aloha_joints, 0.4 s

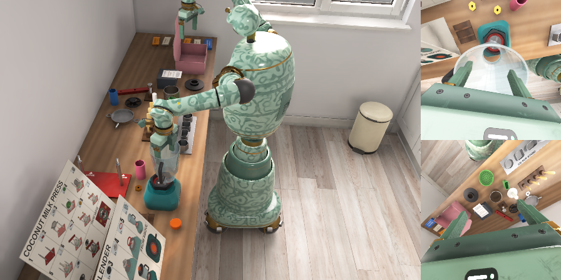R joints 141 9 -97 80 -89 121 -150, 410 1 452, 0 0 -100, 0 100 0, 110. L joints 57 140 -70 100 146 -93 169, 118 659 289, 0 1 -100, -1 -100 -1, 78. Torso joints 312. Base. Camera -495 1496 1285, 34 -67 -66, -88 -48 4
[1.003, 2.449, -1.214, 1.744, 2.550, -1.618, 2.954, 0.71, 2.467, 0.155, -1.686, 1.402, -1.561, 2.106, -2.609, 1.00, 0.312, 0.000, 0.000, 0.000]

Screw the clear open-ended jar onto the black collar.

[0.961, 2.383, -1.199, 1.780, 2.497, -1.535, 3.012, 0.74, 2.467, 0.156, -1.685, 1.403, -1.561, 2.105, -2.609, 1.00, 0.312, 0.000, 0.000, 0.000]
